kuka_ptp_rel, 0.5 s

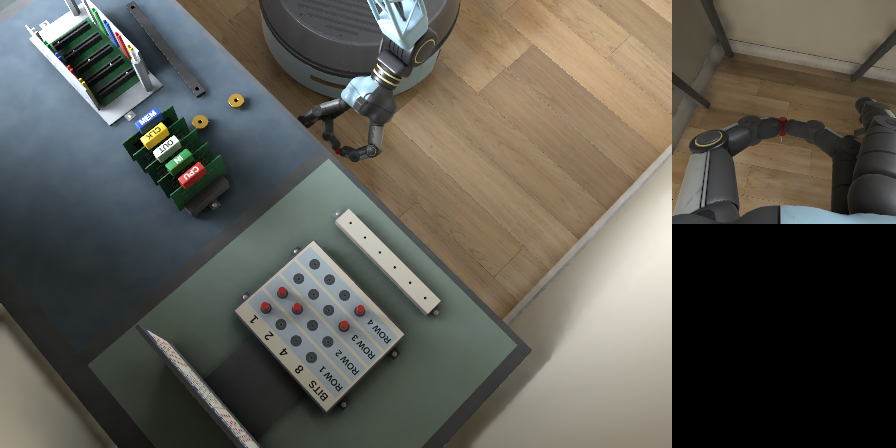R joints -4 75 20 114 42 -66 75, 694 107 545, 68 -31 -66, -39 -92 3, 4, tips 0 -16 158, 30 100 173, 0 11 160, -30 100 174. Torso joints 435. Base. Camera 1255 201 1783, -31 -4 -95, -27 96 4

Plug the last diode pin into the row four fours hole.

PTP_REL {A1 -3.36, A2 -7.66, A3 1.89, A4 5.87, A5 4.43, A6 -6.40, A7 -0.85}
GRIP(0.0)
